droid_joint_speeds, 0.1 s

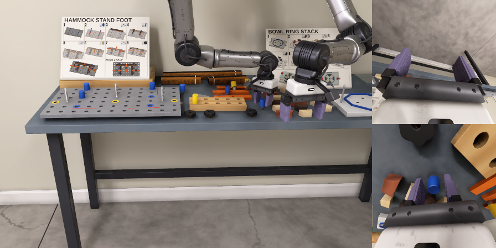R joints -12 -2 -82 85 -12 -86 -43, 0 133 38, 0 0 -100, -81 -58 0, 43. L joints 35 17 -61 94 38 -97 59, 446 50 180, 0 0 -100, 0 -100 0, 94. Torso joints 611. Base. Camera 1278 -462 593, -88 18 -44, 20 98 0

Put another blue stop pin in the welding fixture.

[0.00, 0.00, 0.00, 0.00, 0.00, 0.00, 0.00, 0.97, 0.00, 0.00, 0.00, 0.00, 0.00, 0.00, 0.00, 0.00, 0.000, 0.000, 0.000, 0.00]
